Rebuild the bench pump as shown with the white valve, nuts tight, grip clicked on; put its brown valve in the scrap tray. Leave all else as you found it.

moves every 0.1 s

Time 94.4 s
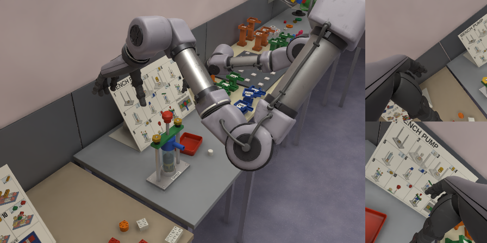C536 R517688570500600500419500558096t515488623i526605624m505606625r484606622l460602603e599613513 L465617447500600500581500442096t515512623i526395624m505394625r484394622l460398603e537610387

hold
R501497503 L499500499
R503492507500501500500 L498501497
R506482513500502499500 L495502493
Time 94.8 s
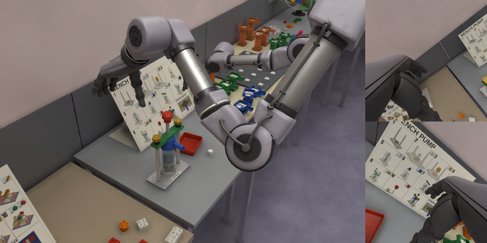C536 R518686572500600500419500559096t515488623i526605624m505606625r484606622l460602603e600613513 L464617446500600500581500442096t515512623i526395624m505394625r484394622l460398603e537609386

R509471520501503499500 L492503488
R513462523 L488502484
R517456522500502500500 L485502479
R520452519 L484501476
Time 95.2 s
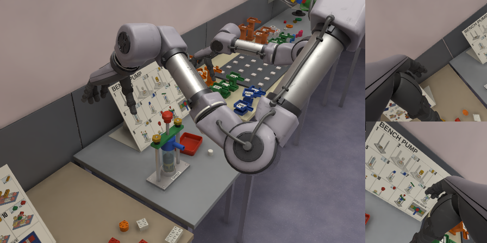C536 R524668581500600501421500562096t515488623i526605624m505606625r484606622l460602603e604616514 L459618439500600500581500442096t515512623i526395624m505394625r484394622l460398603e534602375

R521451514499500500500 L484499475
R522452510499498500500 L485498477
R521457505499497500500 L488498482
R518466502500497500500 L492497488
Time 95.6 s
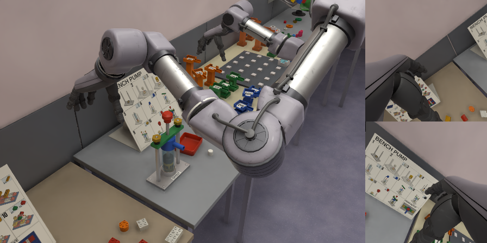C536 R534649585499600500420499559096t515488623i526605624m505606625r484606622l460602603e609618516 L453617430500600500581500442096t515512623i526395624m505394625r484394622l460398603e531589362

R512478500 L495498493500499500500
R506488500500499499500 L497499496
R502495500
R500499500
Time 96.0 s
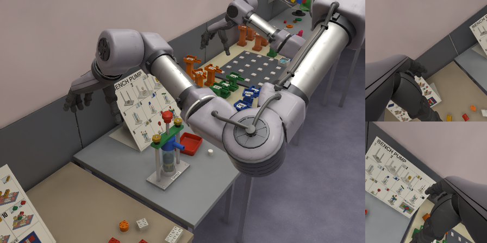C536 R536644584500600500419500558096t515488623i526605624m505606625r484606622l460602603e611618516 L452617428500600500582500442096t515512623i526395624m505394625r484394622l460398603e531587360

hold
hold
B499496497
B498485491
B496470482
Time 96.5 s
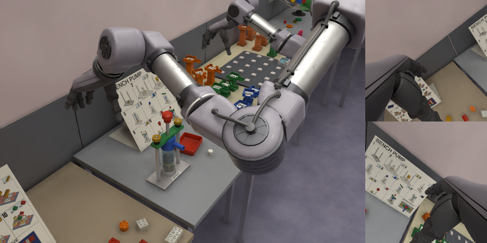C536 R539644587500600500419500559096t515488623i526605624m505606625r484606622l460602603e613618518 L453616432500600500581500441096t515512623i526395624m505394625r484394622l460398603e531587363

B494457474
B492449469
B491443465
B490441464
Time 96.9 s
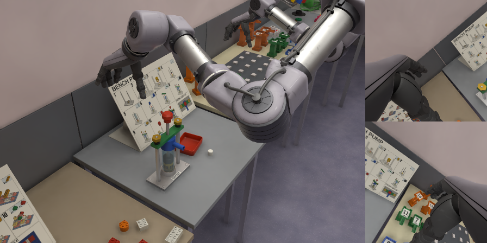C536 R566644609500600500425500566096t515488623i526605624m505606625r484606622l460602603e634618534 L467617462500600500575500434096t515512623i526395624m505394625r484394622l460398603e539587386

L500500500 B491443466
B492452471
B494462477
B496474484
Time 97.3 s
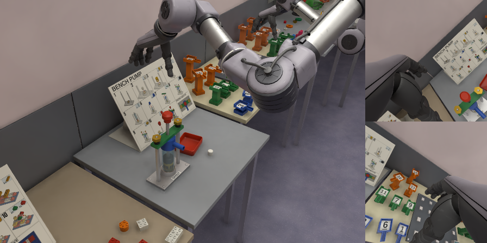C536 R597644629500600500431500573096t515488623i526605624m505606625r484606622l460602603e657618548 L485617492500600500569500428096t515512623i526395624m505394625r484394622l460398603e549587410

B499489493
hold
hold
R500500500500500500500
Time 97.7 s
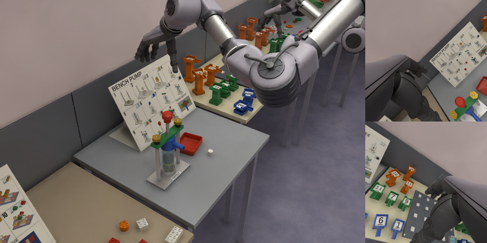C536 R601644631500600500432500574096t515488623i526605624m505606625r484606622l460602603e660618549 L487617495500600500568500427096t515512623i526395624m505394625r484394622l460398603e550587413

hold
hold
hold
R500504500e500504500 L500504500e500504500
R500510500e500510500 L500510500e500510500
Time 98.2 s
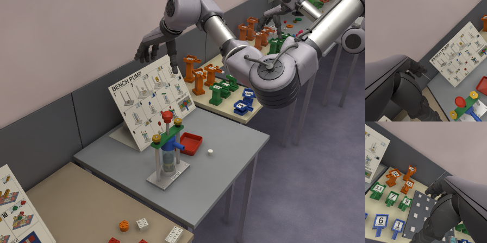C536 R601646631500600500432500574096t515488623i526605624m505606625r484606622l460602603e660619549 L487618495500600500568500427096t515512623i526395624m505394625r484394622l460398603e550587412

R500518500e500517500 L500518500e500518500
R500524500e501521500 L500524500e501523501
R500527500e501522499 L500527500e502526502
R500524500e501521499 L500523500e501523501
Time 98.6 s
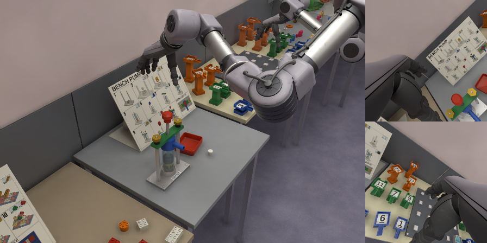C536 R601656631500600500432500574096t515488623i526605624m505606625r484606622l460602603e660627549 L487629495500600500568500427096t515512623i526395624m505394625r484394622l460398603e551597413

R500519500e500520500 L500519500e500519500
R500520500e500521500 L500520500e500520500
R501520500e500521500 L500520500e500521500
R500521500e500521500 L500521500e500521500
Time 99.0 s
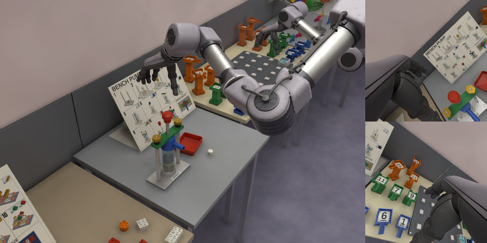C536 R601665631500600500432500574096t515488623i526605624m505606625r484606622l460602603e661636549 L487637495500600500568500427096t515512623i526395624m505394625r484394622l460398603e551606413

R500519500e500520500 L500519500e500520500
R500517500e499520500 L500517500e499518499
R500511500e498517501 L500511500e497513498
hold
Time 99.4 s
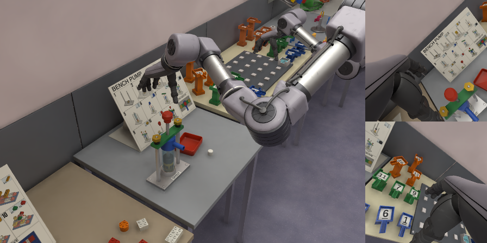C536 R601671631500600500432500574096t515488623i526605624m505606625r484606622l460602603e660645549 L487644495500600500568500427096t515512623i526395624m505394625r484394622l460398603e550613413

hold
hold
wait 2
R500501500
Lr500504501
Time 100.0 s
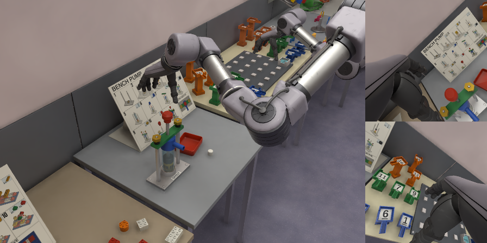C536 R601671631500600500432500574096t515488623i526605624m505606625r484606622l460602603e660645549 L487643495500600500568500427096t515512623i526395624m505394625r484394622l460398603e550613412

Lr502523499l503512505
Lr505557480l509542503
Lr504560455l513562480
Lr503540449l510550456
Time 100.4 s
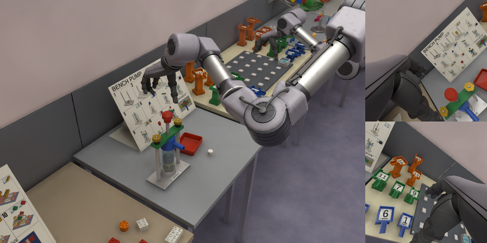C536 R601671631500600500432500574096t515488623i526605624m505606625r484606622l460602603e660645549 L487643495500600500568500427096t515512623i526395624m505394625r488448604l469439606e550613412

Ll504523455
hold
Lr500500494
L500502500t500498501i500502501m500502500l500500497
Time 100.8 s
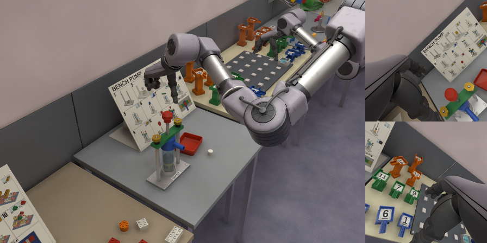C536 R601671631500600500432500574096t515488623i526605624m505606625r484606622l460602603e660645549 L487643495500600500568500427096t515512623i526395624m505394625r489460569l473462561e550613412

L499506499500498500500t500494501i499505501m500506500
L497512497500496500500t500491501i499509501m500509500
L495522495500494500500t500490501i499510500m500511500
L493532493500491500500t500490500i499510500m500511500
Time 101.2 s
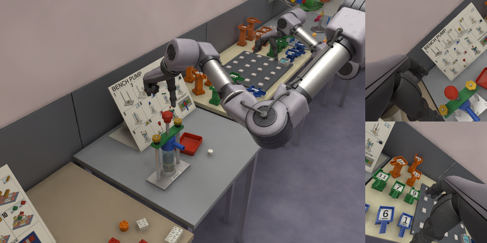C536 R601671631500600500432500574096t515488623i526605624m505606625r484606622l460602603e660645549 L485649494500600500572500431085t515503624i525404626m505403625r489460566l473463560e553617414

L491541492500488500500t500489500i499510500m500511500
L489546491500486500500t500489500i499510500m500511500
L489549490500486501500t500489500i499511500m500511500
L489547490500487501500t500490500i500503500m500504500r500500499l500500499
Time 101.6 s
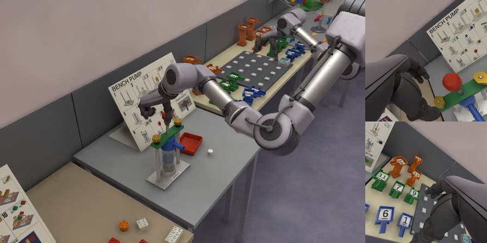C536 R601671631500600500432500574096t515488623i526605624m505606625r484606622l460602603e660645549 L481668490500600500584500446059t515491624i524417626m505416625r489460566l473463560e561630421

L492541492500489501500t500501500r500499500l500500499
L495533495499493501500t500501500i500501500m500502500l500499500
L497522498499496500500t500496500i500503500l500500501
L498513500t501474495i499513498m500512497r500500498l500500499
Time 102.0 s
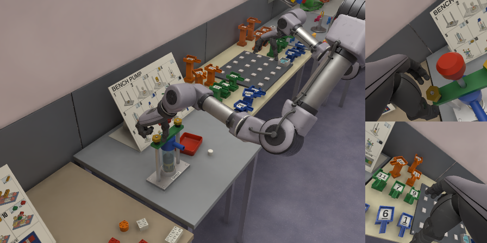C536 R601671631500600500432500574096t515488623i526605624m505606625r484606622l460602603e660645549 L478682488501600500590499456053t515488624i524419626m505419625r489459566l473462559e566636428

L499505500t500499500i500501500m500501500r500501500l500501500
Lt500503500i500501500m500500501
L499499501t501509501i500495501m500495502l500500501
Lt500505500m500498500
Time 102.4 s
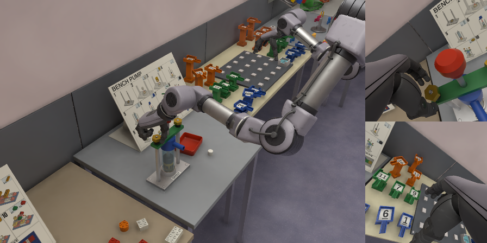C536 R601671631500600500432500574096t515488623i526605624m505606625r484606622l460602603e660645549 L478684488500600500590500456047t515484624i523422625m505422626r489460566l473463559e566637429

L500500503t500502500
L498500514
L494499523t500499500
L490499522
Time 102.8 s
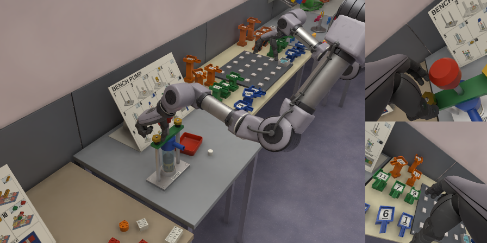C536 R601671631500600500432500574096t515488623i526605624m505606625r484606622l460602603e660645549 L477684493501600500590499456053t515490624i523421626m505421625r489460566l473463560e566639436

L485499514
L480498504500500501500t500493500
L480498493t499492500
L485499482t497492500
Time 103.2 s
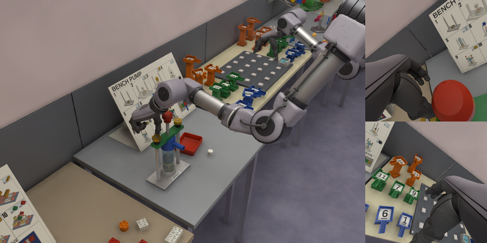C536 R601671631500600500432500574096t515488623i526605624m505606625r484606622l460602603e660645549 L471683497500600500590500457049t519485624i523421626m505421625r489460566l473463560e562638443

L493500477t494497500
L506502478500501500500
L515502484t495506500
L520502494t497509500
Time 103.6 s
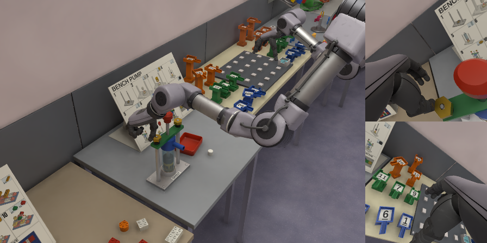C536 R600671631500600500432500574096t515488623i526605624m505606625r484606622l460602603e660645549 L471683488500600500590500456040t513476624i523421626m505421625r489460566l473463560e562636434

L520502505t499511501
L515502515t503510501
L507501521t506507501
L496499521t508501500
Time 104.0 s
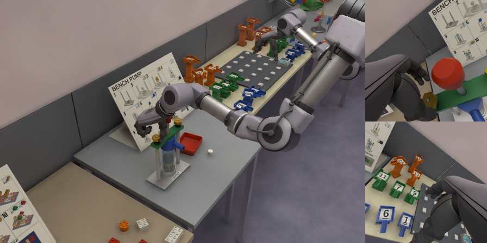C536 R601671631500600500432500574096t515488623i526605624m505606625r484606622l460602603e660645549 L477684493500600500590500456057t510493624i523421626m505421625r489460566l473463560e565638435

L488499516t507496500
L481498505t505492500
L481498494t502490500
L485498484t499490500
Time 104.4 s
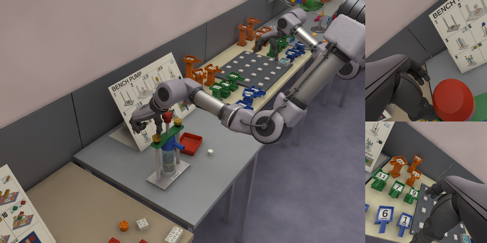C536 R601671631500600500432500574096t515488623i526605624m505606625r484606622l460602603e660645549 L471683497500600501590500456054t522490624i523421626m505421625r489460566l473463560e562638442

L492499478t495492500
L503501477t493498500
L514503482t492504501
L521503492t493509501
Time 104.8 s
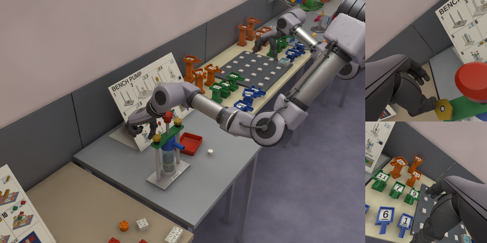C536 R600671631500600500432500574096t515488623i526605624m505606625r484606622l460602603e660645549 L470682489499600500590501456037t516473623i523421626m505421625r489460566l473463560e562636434

L522504503t496514502
L518503514t500516501
L510502521t505513501
L498499523t508505500
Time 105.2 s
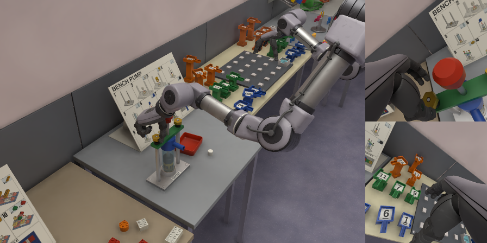C536 R601671631500600500432500574096t515488623i526605624m505606625r484606622l460602603e660645549 L477683492500600500590500456056t509493624i523421626m505421625r489460566l473463560e565638435

L487499516t507498500
L481499506t506494500
L481498495t503490500
L485498485t499488500
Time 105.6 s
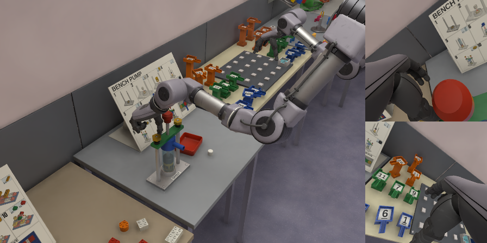C536 R601671631500600500432500574096t515488623i526605624m505606625r484606622l460602603e660645549 L471683497501600501590500456058t522494624i523421626m505421625r489460566l473463560e562638442

L491499478t496489500
L501500476
L513503480t491503501
L520504490t491508501
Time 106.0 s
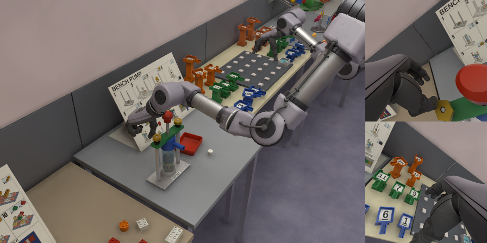C536 R600671631500600500432500574096t515488623i526605624m505606625r484606622l460602603e660645549 L470682489499600500590501456036t518472623i523421626m505421625r489460566l473463560e561636434

L522504502t493514502
L519503513t498517502
L512503521t504516501
L499501523t508508501
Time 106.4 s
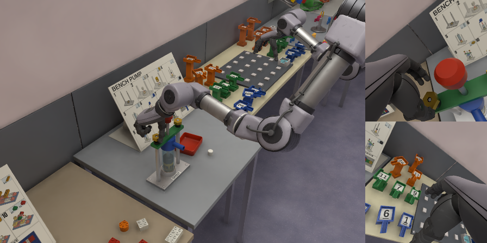C536 R601671631500600500432500574096t515488623i526605624m505606625r484606622l460602603e660645549 L477683492500600500590500456056t507492624i523421626m505421625r489460566l473463560e565638435

L488499517t508500501
L482498506t507494501
L481498496t504489500
L484498486t500486500
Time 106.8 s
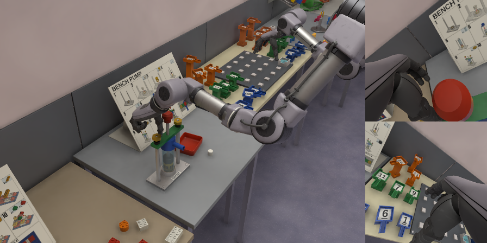C536 R601671631500600500432500574096t515488623i526605624m505606625r484606622l460602603e660645549 L472683497501600501590500456061t522497625i523421626m505421625r489460566l473463560e562638442

L490499479t496486499
L499500475t493491500
L511502478t492500500
L520503489t490506501
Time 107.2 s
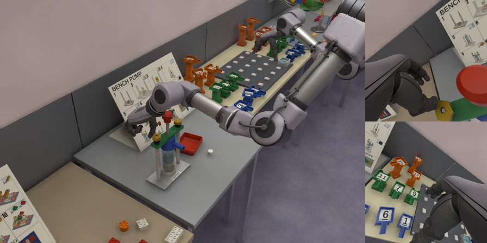C536 R600671631500600500432500574096t515488623i526605624m505606625r484606622l460602603e660645549 L470681489499600500590501457036t519472623i523421626m505421625r489460566l473463560e561636434

L522504501t492513501
L519504512t496517502
L513504520t502519502
L503502524t506513501
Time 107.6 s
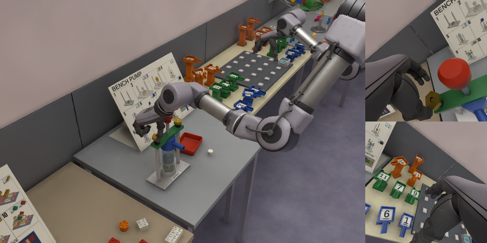C536 R601671630500600500432500574096t515488623i526605624m505606625r484606622l460602603e660645549 L476682491500600500590500456054t504490623i523421626m505421625r489460566l473463560e565638434

L491500519t511502501
L482498508t510495501
L480498497t506492501
L483499486t501490500
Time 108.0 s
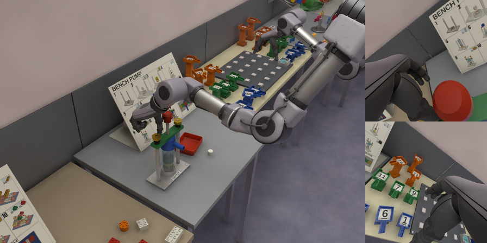C536 R601671631500600500432500574096t515488623i526605624m505606625r484606622l460602603e660645549 L471682497500600501590500456058t522494624i523421626m505421625r489460566l473463560e562638442

L490500478t496491500
L501501475t492495500
L511503478t492503500
L514504484t494507500
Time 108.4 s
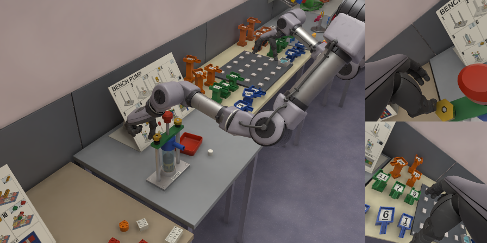C536 R600671631500600500432500574096t515488623i526605624m505606625r484606622l460602603e660645549 L470682488500600500590500456043t516479624i523421626m505421625r489460566l473463560e561635434

L510502490t497508500
L504500496t499505500
Lt501502500
L500500500
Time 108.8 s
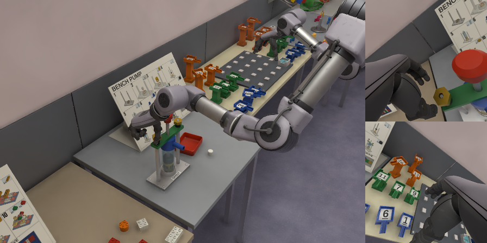C536 R601671631500600500432500574096t515488623i526605624m505606625r484606622l460602603e660645549 L473682486500600500590500456050t513486624i523421626m505421625r489460566l473463560e563635430

hold
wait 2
L500500499
hold
hold
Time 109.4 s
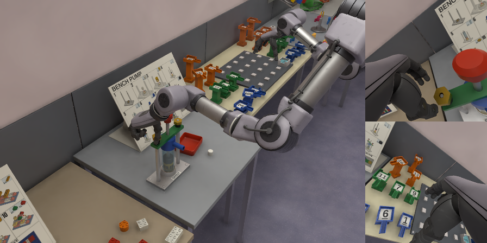C536 R601671631500600500432500574096t515488623i526605624m505606625r484606622l460602603e660645549 L473682486500600500590500456050t515486624i523421626m505421625r489460566l473463560e562635429

hold
L500494500
L501486502500501500500
L506475507499503500500
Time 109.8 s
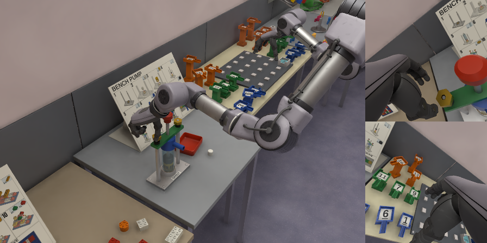C536 R601671631500600500432500574096t515488623i526605624m505606625r484606622l460602603e660645549 L473678486500600500589500455050t515486624i523421626m505421625r489460566l473463560e562634428

L512466514499507500500
L519463523498512500500
L524465531498515500500
L528474536498517501500
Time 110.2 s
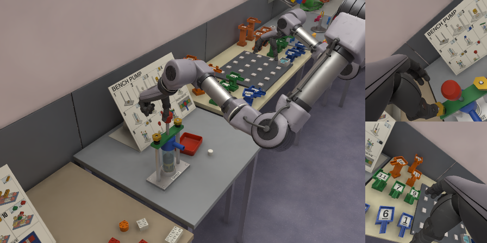C536 R601671631500600500432500574096t515488623i526605624m505606625r484606622l460602603e660645549 L482663497498600497580500439050t515486624i523421626m505421625r489460566l473463560e560632428

L528485536497519501500
L526500534497520500500
L522511531497519500500
L519524524497518500500
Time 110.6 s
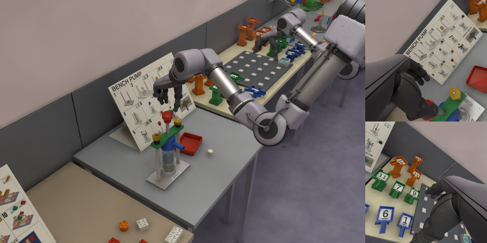C536 R601671631500600500432500574096t515488623i526605624m505606625r484606622l460602603e660645549 L492664511496600493559497420050t515486624i523421626m505421625r489460566l473463560e564639441

L515534517498517500500
L510540510498515500500
L505540505499511501500
L502531502499507501500
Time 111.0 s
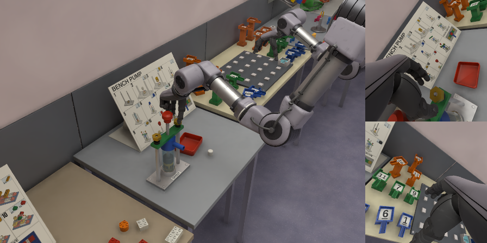C536 R601671631500600500432500574096t515488623i526605624m505606625r484606622l460602603e660645549 L496681515494599492542495409050t515486624i523421626m505421625r489460566l473463560e570643447

L501519500
L500508500
L499503499
hold
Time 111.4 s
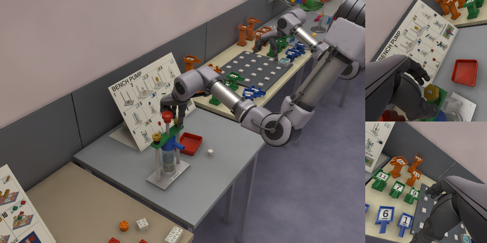C536 R601671631500600500432500574096t515488623i526605624m505606625r484606622l460602603e660645549 L496684515493599491541495409050t515486624i523421626m505421625r489460566l473463560e571644447

hold
L506499510
L511500519
L508500524
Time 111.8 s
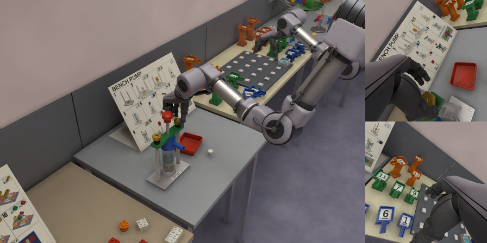C536 R601671631500600500432500574096t515488623i526605624m505606625r484606622l460602603e660645549 L499685519494599491541495409054t514490624i523421626m505421625r489460566l473463560e573645451

L500499522
L489499517501500500500t501493501
L481499510t500490501
L478499499t496488500
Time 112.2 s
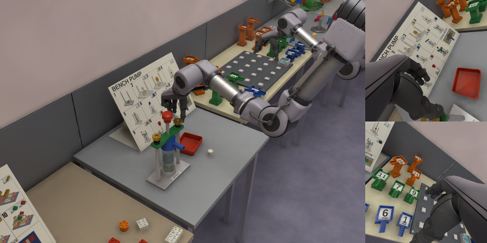C536 R601671631500600500432500574096t515488623i526605624m505606625r484606622l460602603e660645549 L496685526495600492542495409052t524488625i523421626m505421625r489460566l473463560e572644460

L478498489t493489500
L485499479t489496499
L497501476t491504500
L510502481t493508500
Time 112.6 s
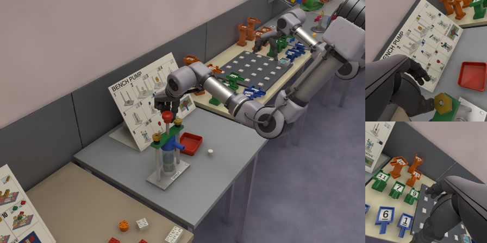C536 R600671631500600500432500574096t515488623i526605624m505606625r484606622l460602603e660645549 L491684519493599492541495409039t512475623i523421626m505421625r489460566l473463560e568642455

L518502489t497511501
L520502500t500511501
L520501510t504509501
L512500518500500499500t506504500
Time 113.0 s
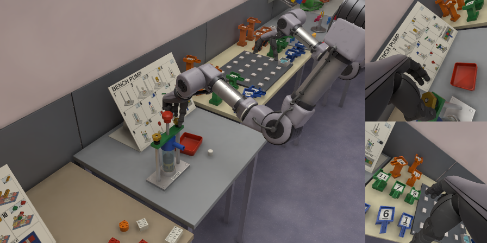C536 R601671631500600500432500574096t515488623i526605624m505606625r484606622l460602603e660645549 L499684519494599492541495409056t509492624i523421626m505421625r489460566l473463560e573645451

L502499520t508499500
L490499517t507494500
L483499511t504489500
L478498501t499486500
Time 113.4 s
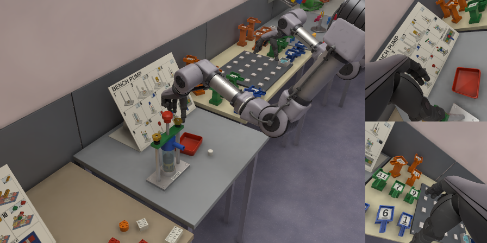C536 R601671631500600500432500574096t515488623i526605624m505606625r484606622l460602603e660645549 L496684525495600492541494409059t525495624i523421626m505421625r489460566l473463560e572644459

L478498491t496485500
L482498481t487486500
L490499476t483494500
L506503477t484506501
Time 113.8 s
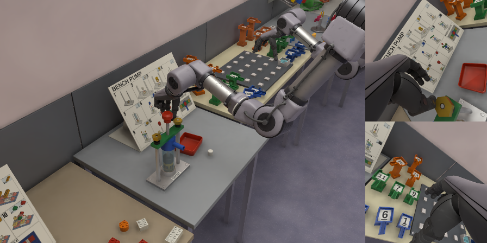C536 R600671631500600500432500574096t515488623i526605624m505606625r484606622l460602603e660645549 L491683519494599492542495409036t515472622i523421626m505421625r489460566l473463560e568642456

L518504486t491511501
L521503498t497513502
L520502508t502512501
L514501517t506507501
